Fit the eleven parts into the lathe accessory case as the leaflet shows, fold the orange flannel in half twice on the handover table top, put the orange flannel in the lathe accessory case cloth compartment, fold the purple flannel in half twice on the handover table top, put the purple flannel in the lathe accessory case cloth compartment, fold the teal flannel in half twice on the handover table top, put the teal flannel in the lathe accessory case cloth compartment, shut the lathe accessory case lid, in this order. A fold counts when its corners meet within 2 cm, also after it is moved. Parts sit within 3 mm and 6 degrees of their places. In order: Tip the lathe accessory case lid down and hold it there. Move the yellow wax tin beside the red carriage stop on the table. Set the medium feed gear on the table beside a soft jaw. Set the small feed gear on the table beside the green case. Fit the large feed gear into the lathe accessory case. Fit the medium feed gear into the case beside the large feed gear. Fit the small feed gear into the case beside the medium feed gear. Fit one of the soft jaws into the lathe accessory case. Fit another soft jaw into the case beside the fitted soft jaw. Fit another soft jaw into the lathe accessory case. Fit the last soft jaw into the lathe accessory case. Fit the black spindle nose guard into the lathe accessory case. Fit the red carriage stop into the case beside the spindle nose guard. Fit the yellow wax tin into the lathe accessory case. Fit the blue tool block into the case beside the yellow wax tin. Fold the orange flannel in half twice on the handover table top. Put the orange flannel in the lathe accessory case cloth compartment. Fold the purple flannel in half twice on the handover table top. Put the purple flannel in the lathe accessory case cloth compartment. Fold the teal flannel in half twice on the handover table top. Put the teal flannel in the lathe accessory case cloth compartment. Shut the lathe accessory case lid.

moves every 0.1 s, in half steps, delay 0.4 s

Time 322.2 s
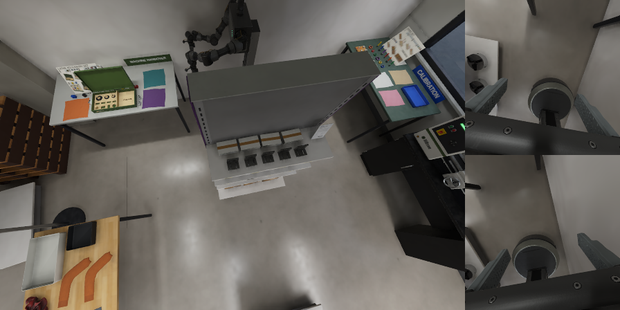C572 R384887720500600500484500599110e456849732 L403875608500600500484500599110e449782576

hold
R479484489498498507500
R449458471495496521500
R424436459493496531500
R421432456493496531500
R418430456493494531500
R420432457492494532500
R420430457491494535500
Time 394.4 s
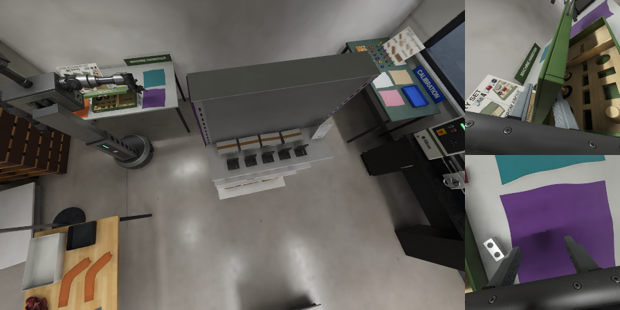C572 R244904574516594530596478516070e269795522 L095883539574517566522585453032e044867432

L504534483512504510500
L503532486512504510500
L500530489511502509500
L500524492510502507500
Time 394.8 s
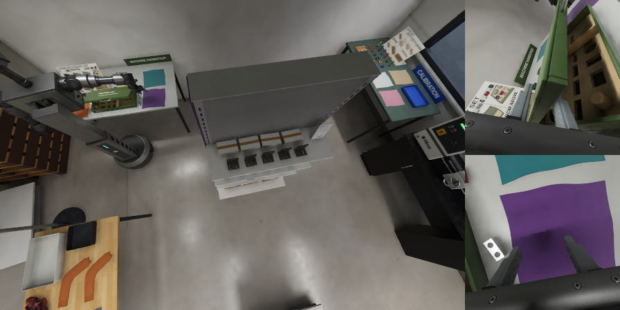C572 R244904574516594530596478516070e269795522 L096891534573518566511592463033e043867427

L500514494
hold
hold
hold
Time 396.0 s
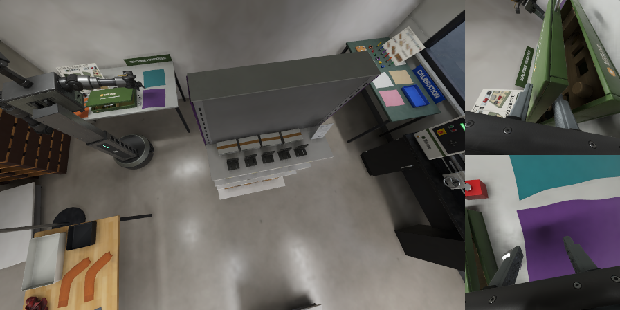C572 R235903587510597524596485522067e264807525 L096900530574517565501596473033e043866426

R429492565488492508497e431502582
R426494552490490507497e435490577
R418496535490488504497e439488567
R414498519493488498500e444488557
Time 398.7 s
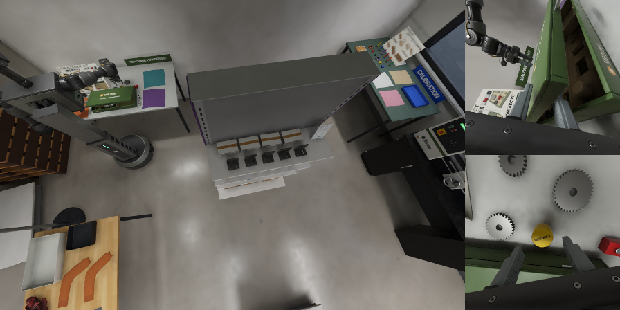C572 R161908607500600500585500552064e205817572 L096900530574517565501596473033e043866426

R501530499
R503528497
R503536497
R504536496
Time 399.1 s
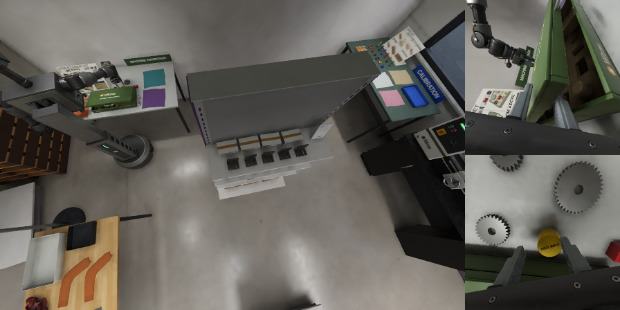C572 R162917606500600500585500552058e203821571 L096900530574517565501596473033e043866426

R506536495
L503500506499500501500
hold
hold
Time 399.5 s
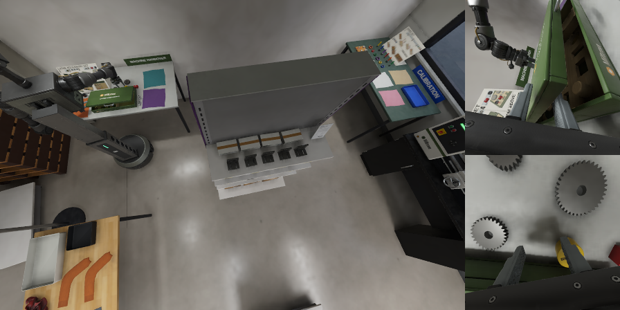C572 R161919607501600502585498552058e200822570 L096900529574517566502597474033e043866427

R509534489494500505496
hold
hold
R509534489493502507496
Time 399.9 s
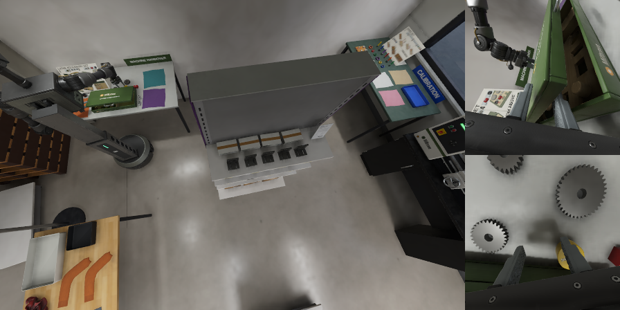C572 R161919608503600503585496553058e200822571 L096900529574517565501596474033e043866426

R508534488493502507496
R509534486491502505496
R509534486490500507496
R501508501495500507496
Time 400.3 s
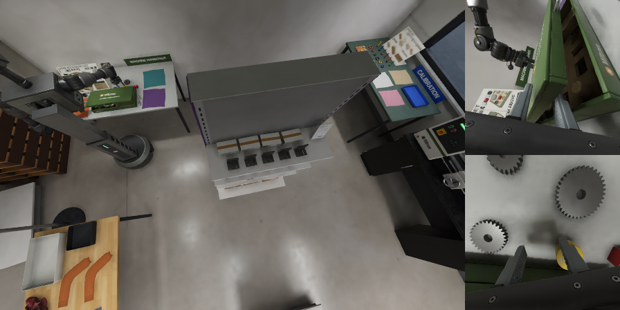C572 R161919608503600504585495553054e200822571 L096900529574517565501596474033e043866426

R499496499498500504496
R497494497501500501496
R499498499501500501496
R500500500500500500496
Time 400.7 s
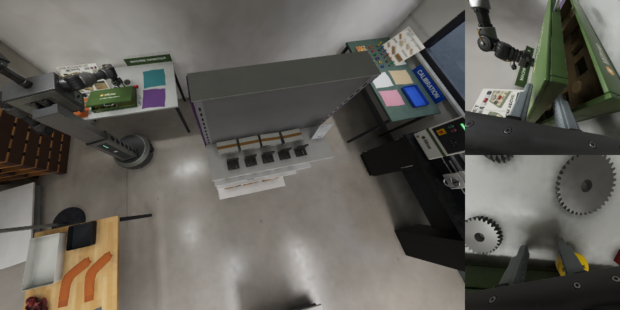C572 R162924606503600501585497553046e199824569 L096900530574517565501596473033e043867426

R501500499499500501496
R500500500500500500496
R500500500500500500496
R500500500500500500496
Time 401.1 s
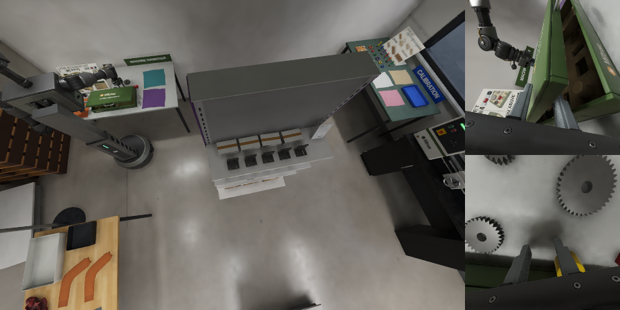C572 R162923606500600501585499553038e200824569 L096900530574517565501596473033e043866426

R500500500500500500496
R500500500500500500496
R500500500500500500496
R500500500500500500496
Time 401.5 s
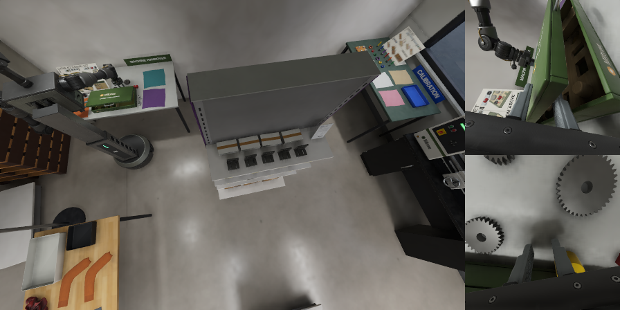C572 R162923606500600500585500553030e200824569 L096900530574517565501596473033e043866426

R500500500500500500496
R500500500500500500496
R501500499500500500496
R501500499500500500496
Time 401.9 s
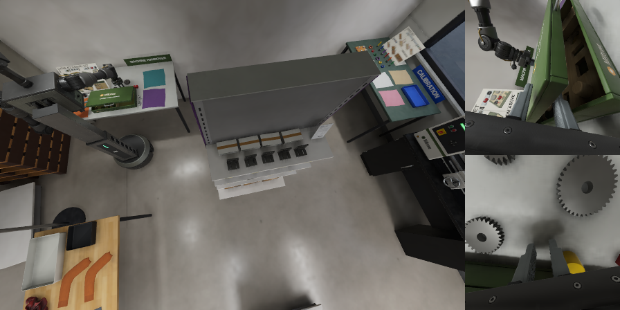C572 R162923606500600500585500553022e200824569 L096900530574517565501596473033e043866426

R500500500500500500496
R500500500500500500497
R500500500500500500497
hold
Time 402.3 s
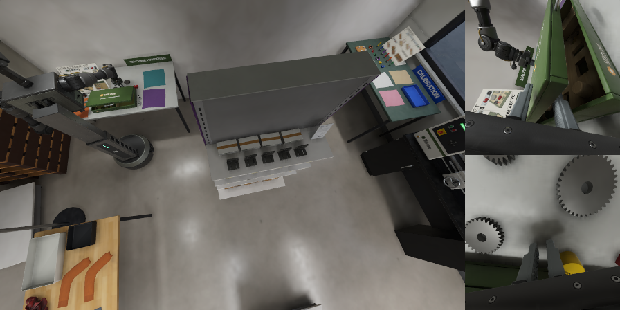C572 R162923606500600500585500553014e200824569 L096900530574517565501596473033e043866426

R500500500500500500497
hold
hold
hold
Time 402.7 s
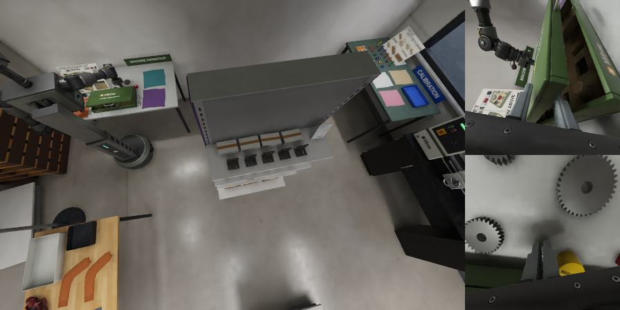C572 R162923606500600500585500553005e200824569 L096900530574517565501596473033e043866426

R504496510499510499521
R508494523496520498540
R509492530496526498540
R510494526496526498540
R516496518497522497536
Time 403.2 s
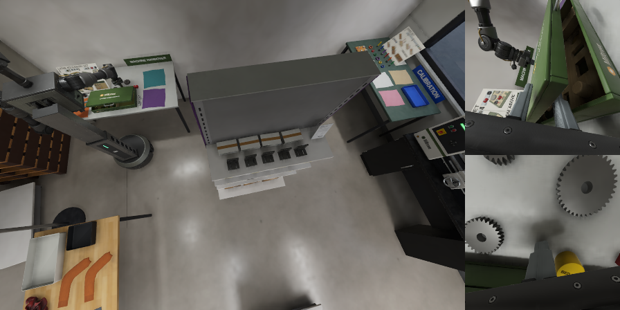C572 R162923606500600500585500553000e200824569 L096900530574517565501596473033e043866426

R521498511499520499531
R527500505497516500500
R533502500496516498512
R533502497496514498500
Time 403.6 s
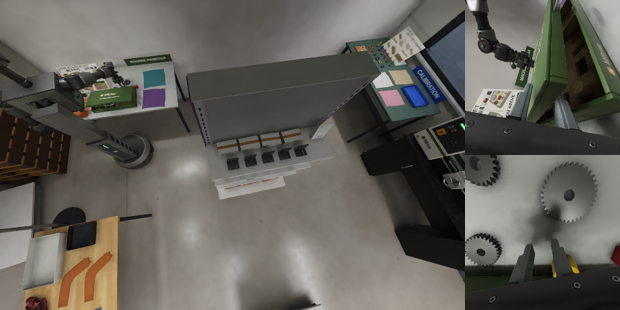C572 R164922611501600497592500538035e195823571 L096900530574517565501596473033e043866426

R531502496497514500500
R520500498
hold
R500500500
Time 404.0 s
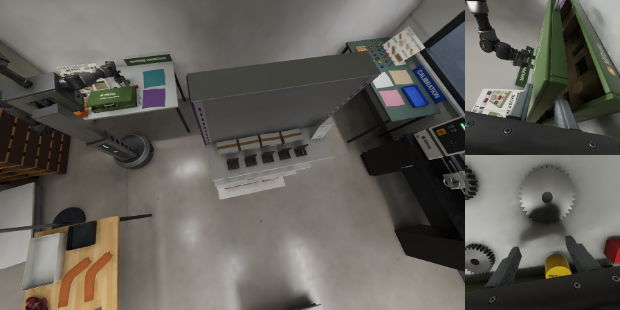C572 R169922613501600495596500527076e194822571 L096900530574517565501596473033e043866426

hold
hold
hold
R503500489
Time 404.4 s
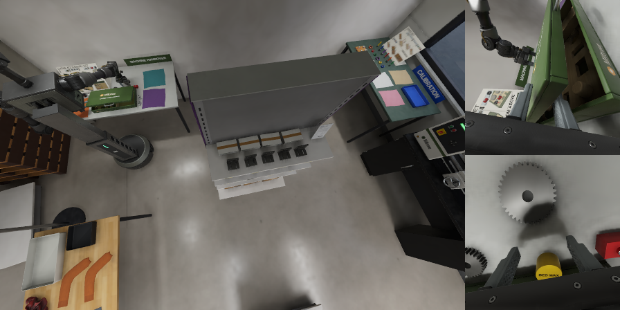C572 R173922612501600493598501520076e197822571 L096900530574517565501596473033e043866426

R504502478
R507502472
R505500473
R507500472
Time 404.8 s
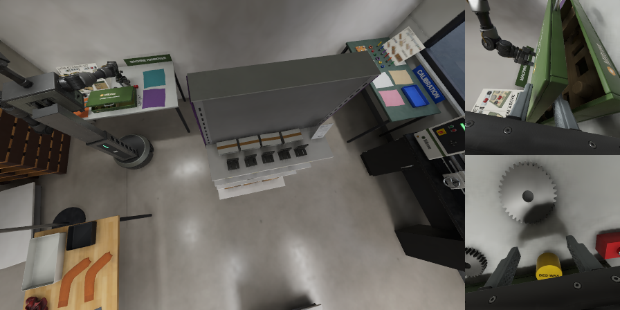C572 R173922612501600493598500521076e197822571 L096900530574517565501596473033e043866426

R505502473
R505502473
R505502473
R504500483e514496498
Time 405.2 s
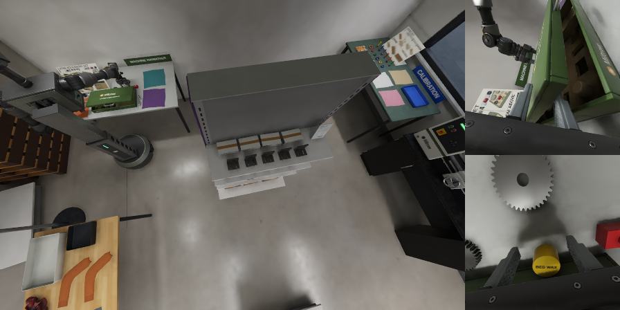C572 R174923608501600494598500521076e203824569 L096900530574517565501596473033e043866426

hold
hold
hold
R500500500500500500496
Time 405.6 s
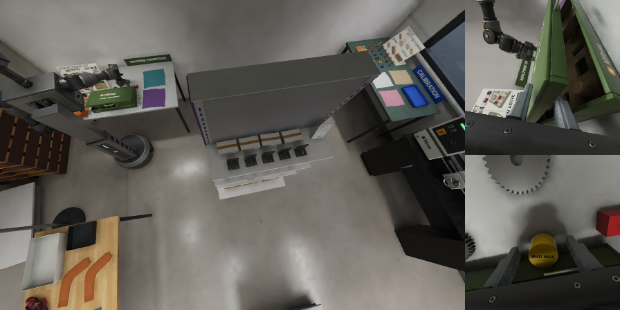C572 R175923602501600494598500521076e209825566 L096900530574517565501596473033e043866426

hold
hold
R500500500500500500496
hold
R500498500500500500496
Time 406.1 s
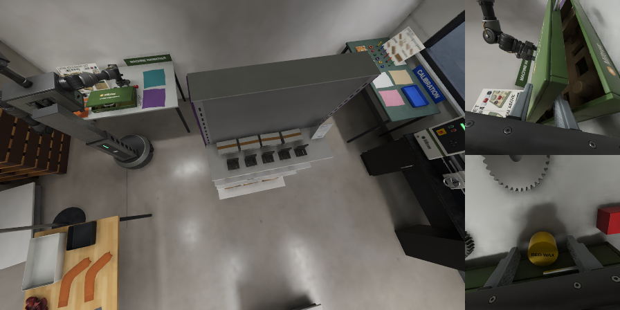C572 R175923601501600493598500521076e209824566 L096900530574517565501596473033e043866426

hold
R500500500500500500496
hold
R501500499500500500496
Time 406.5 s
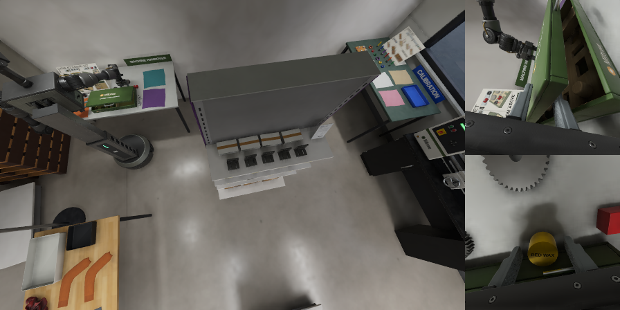C572 R175923601501600493598500521068e209824566 L096900530574517565501596473033e043866426

hold
R500500500500500500496
hold
R500500500500500500496
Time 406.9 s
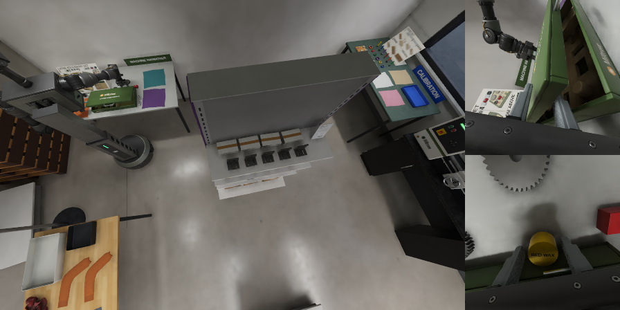C572 R175923601501600493598500521060e209824566 L096900530574517565501596473033e043866426

hold
R501498499500500500496
hold
R500500500500500500496
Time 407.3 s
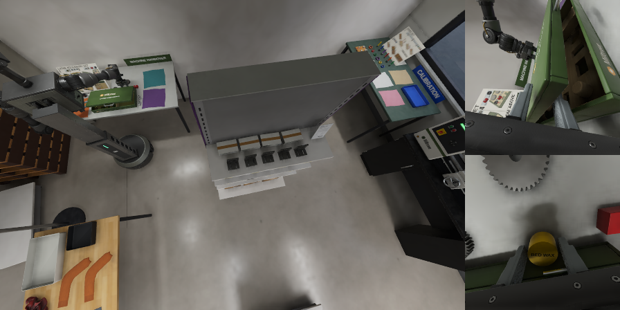C572 R175923601501600493598500521052e209824566 L096900530574517565501596473033e043866426

hold
R500500500500500500496
hold
hold
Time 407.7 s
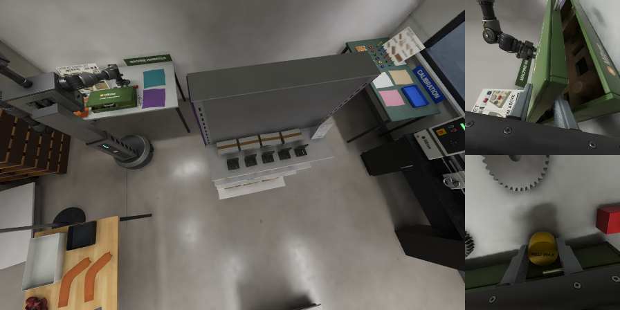C572 R175923601501600493598500521044e209824566 L096900530574517565501596473033e043866426

R497494511
R495486524
R496478531
R502470531500496500500
R511458530500492500500
R520448531501488499500
R527450527500484500500
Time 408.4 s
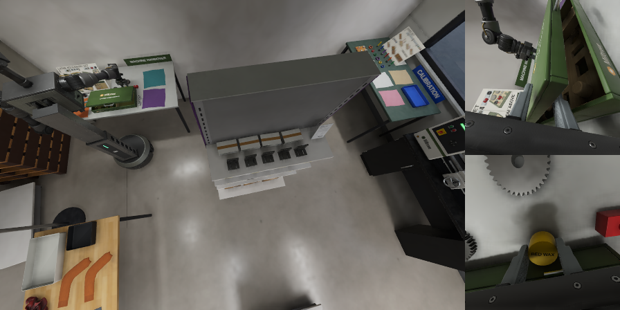C572 R175922604501600493598500521043e208823567 L096900530574517565501596473033e043866426

R532460523500478500500
R538476517499472499500
R542488513499466499500
R546496509500462500500
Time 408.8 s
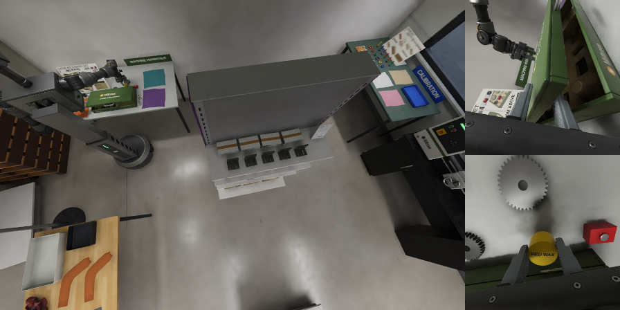C572 R177914610502600494597500525043e207818571 L096900530574517565501596473033e043866426

R548498508500462500500
R548500510500462500500
R548500510500462500500
R548500510501462499500
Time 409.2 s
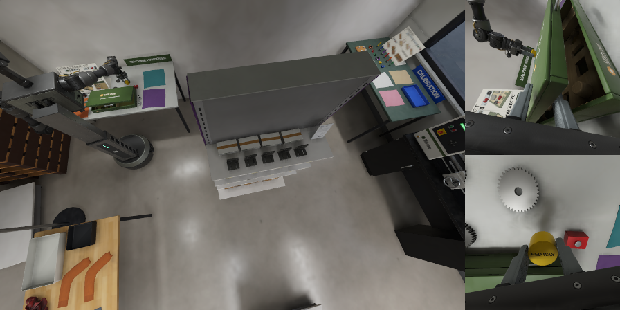C572 R184908614503600493590500543043e210813572 L096900530574517565501596473033e043866426

R546498509501462499500
R548498508500462500500
R548500510500462500500
R546500509500462500500
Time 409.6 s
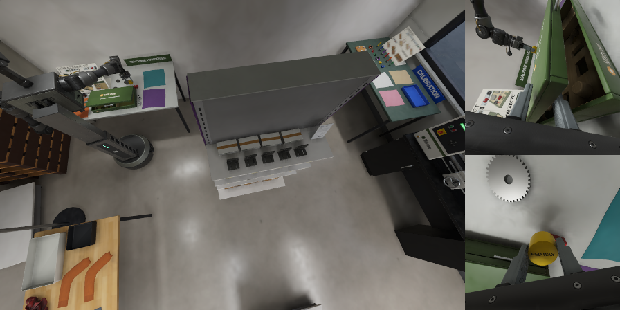C572 R194908616505600494575500566043e214811572 L096900530574517565501596473033e043866426

R546498509500462500500
R545498505500462500500
R541500497500462500500
R536502483500462500500
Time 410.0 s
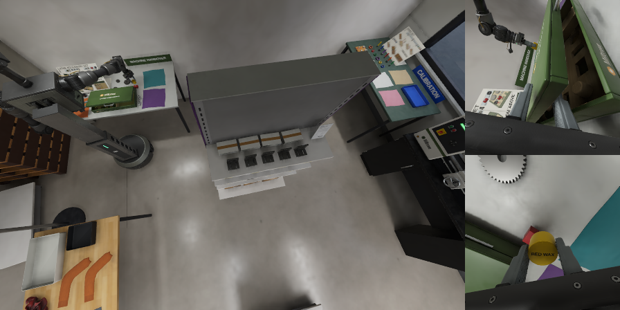C572 R203908618506600496554500584043e217809571 L096900530574517565501596473033e043866426

R532504467500462500500
R523504449500462500500
R518504434500462500500e568478465
R514506427500462500500
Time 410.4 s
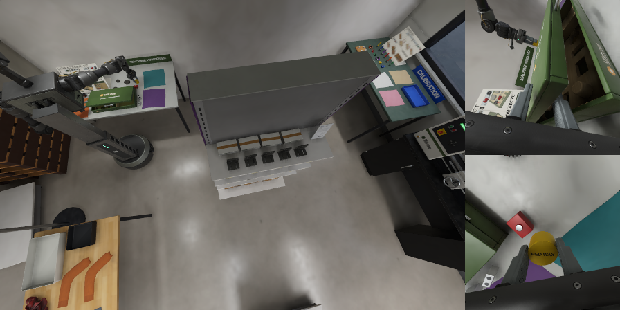C572 R212908619507600498530500595043e221808570 L096900530574517565501596473033e043866426

R512506427500464503500
R510512440499470501500
R508520455500480500500
R502530476500490500500
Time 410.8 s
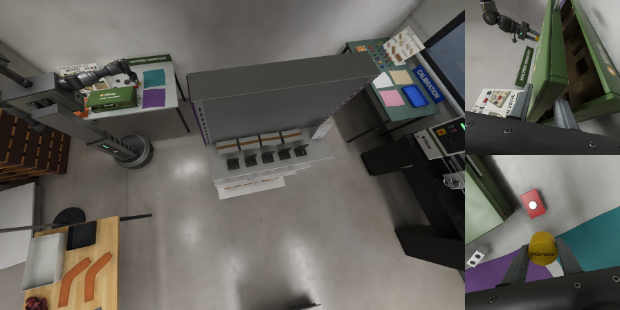C572 R217909611507600500506500600043e233805564 L096900530574517565501596473033e043866426

R499534493
R497536500
R497534500500500500500
R499526499
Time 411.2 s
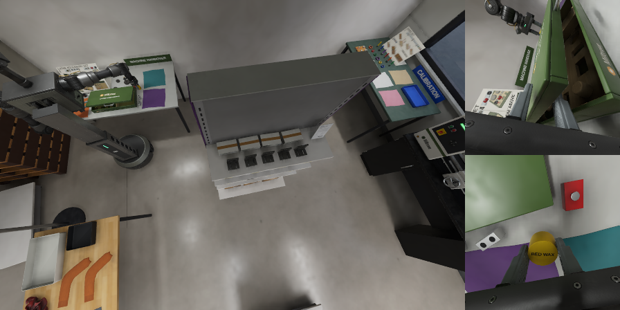C572 R220911598507600501483500598043e242803558 L096900530574517565501596473033e043866426

R497518500
R499514499
R497512497
R497506500
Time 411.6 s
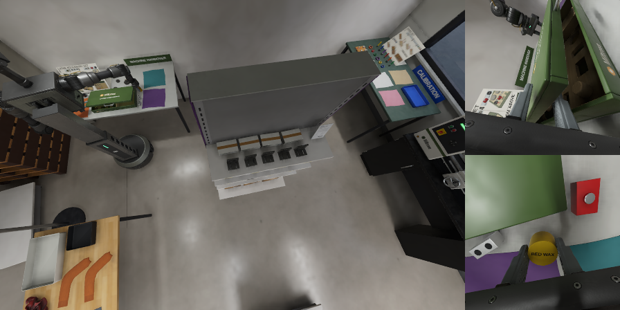C572 R220919596507600501480500598043e240807558 L096900530574517565501596473033e043866426

R499502501
hold
hold
R500500500500500500525
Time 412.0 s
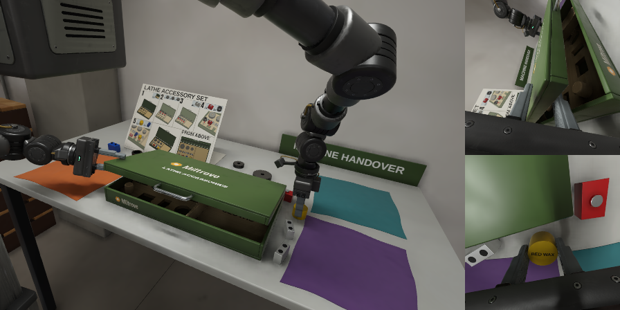C525 R565617408506600497538500592043e559504366 L426595422598517513486596477033e323561367

hold
hold
R500498498
hold
hold
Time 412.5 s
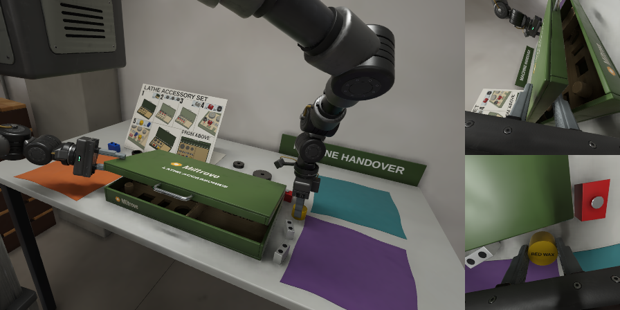C525 R564618408506600497538500592043e559505367 L426595422598517513486596477033e323561367

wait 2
R500490500
R502478499
R502472499
R502470499
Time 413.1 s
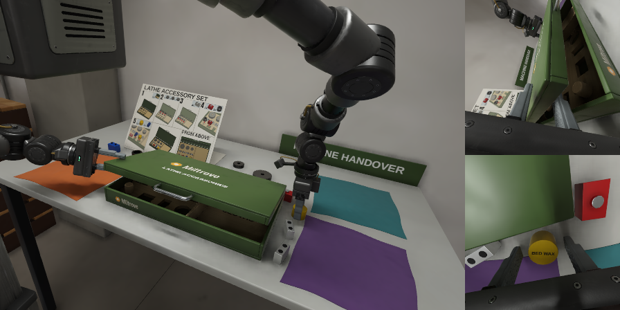C525 R565618408506600497538500592068e559504367 L426595422598517513486596477033e323561367

R504464499
R506456499
R507450504500502500500
R509450512500508500504
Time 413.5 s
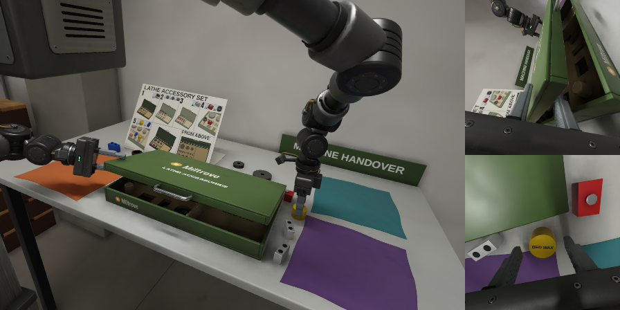C525 R565613408506600497538500592068e560502365 L426595422598517513486596477033e323561367

R511464531503520503500
R512478546505530505504
R511488556504536507500
R512490560504536507503
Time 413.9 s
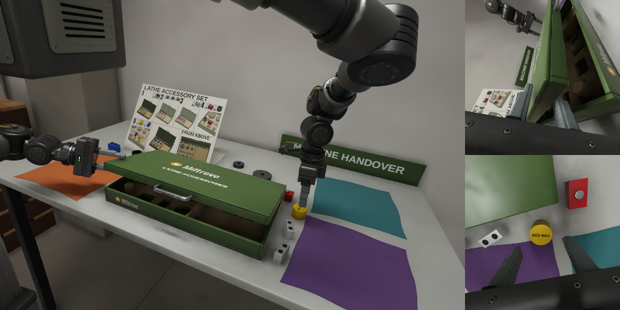C525 R566604408506600498539500592068e562497363 L426595422598517513486596477033e323561367

R514490561505536505500
R513490559505536505504
R507490557505536505500
R501492556505536505500
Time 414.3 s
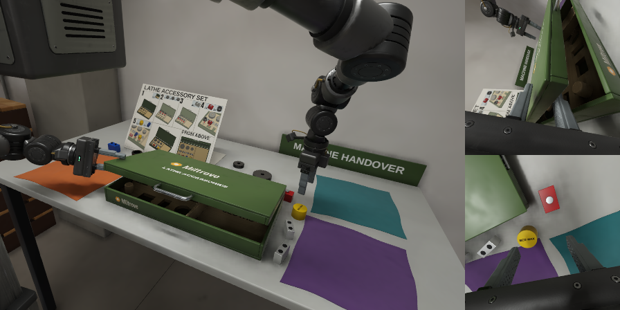C525 R568600416503600499555499583076e562496367 L426595422598517513486596477033e323561367

R486496552503536503500
R468500548503538503500
R447502543504538501500e488508516
R432506537504536499500e491508510
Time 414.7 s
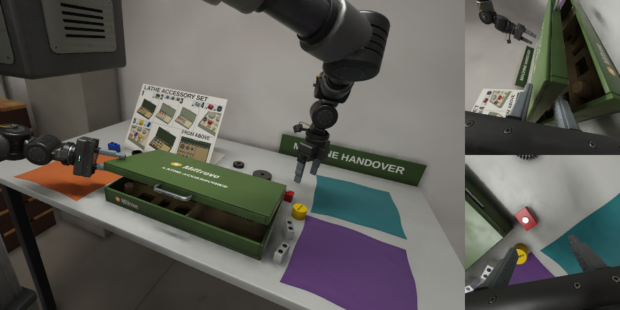C525 R571598430498600503577499564083e558498376 L426595422598517513486596477033e323561367

R420508535504536499500e490516508
R414510533504536499500
R412510535504536499500
R410510534504538501500
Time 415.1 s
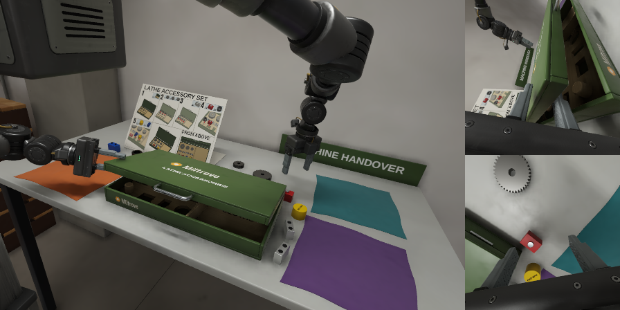C525 R563598440498600506591500541083e554501382 L426595422598517513486596477033e323561367

R412508535506538501500
R412510533504538501500
R412510533504536499500
R415510531504536499500
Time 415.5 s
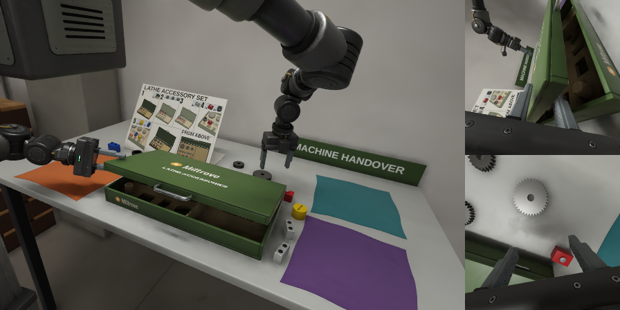C525 R546600447501600509599498517083e551505385 L426595422598517513486596477033e323561367

R424512527504532501500
R431514521502526500500
R445518514502514500500
R455520510e473512518
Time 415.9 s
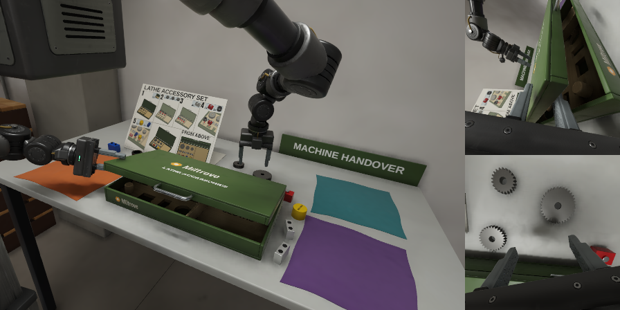C525 R528602453504599512599497490083e544511391 L426595422598517513486596477033e323561366

R462522505
R464520504500500500500
R465522502
R467522502
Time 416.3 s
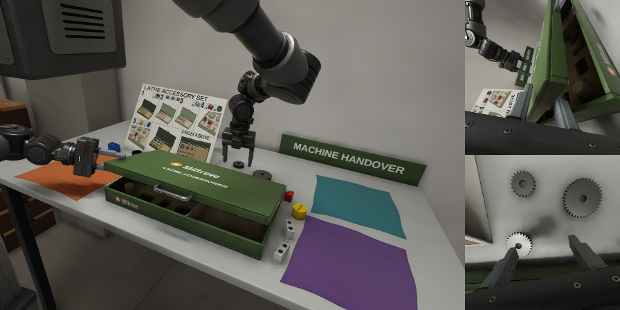C525 R514605457505599513597498475083e536516396 L426595422598517513486596477033e323561366

R465524502
R467522502
R479512501
hold
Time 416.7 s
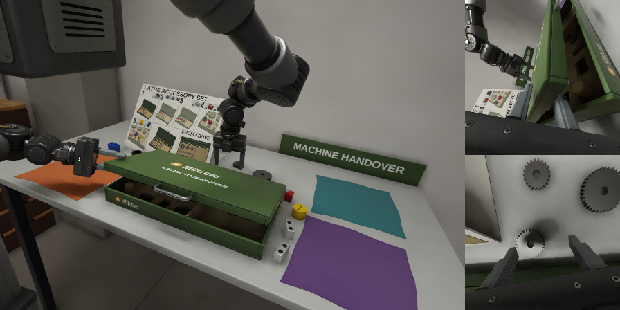C525 R507610458505599513597498475083e532519399 L426595422598517513486596477033e323561367

R500500500
hold
hold
R500506500
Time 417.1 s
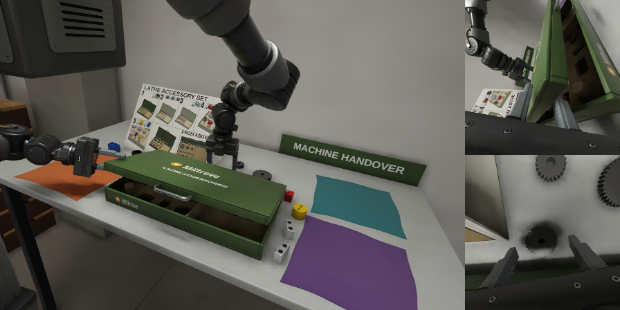C525 R502613459505599513597498475083e527522400 L426595422598517513486596477033e323561367

R500512500
R500516500
R500516502
R498516500
R498516500
